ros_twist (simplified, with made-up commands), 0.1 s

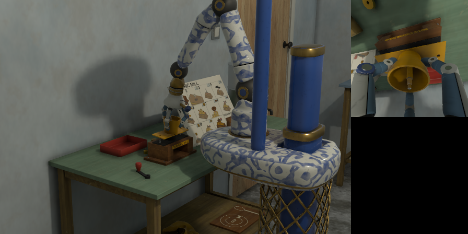R 425 19 145, 22 -7 -97, 70 71 10, 57, tips 0 -38 146, 31 18 146, -31 19 146. Base. Camera -856 1717 750, 57 -78 -26, -80 -60 0

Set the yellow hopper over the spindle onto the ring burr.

twist: {linear: {x: 0.012, y: -0.003, z: -0.002}, angular: {x: 0.02, y: 0.12, z: 0.00}}
gripper: {position: 0.042}
thumb: {thumb_x: 0.000, thumb_y: 0.000, thumb_z: 0.000}
index: {index_x: 0.000, index_y: 0.000, index_z: 0.000}
middle: {middle_x: 0.000, middle_y: 0.000, middle_z: 0.000}
cmd_vel: {linear: {x: 0.000, y: 0.000}, angular: {z: 0.00}}
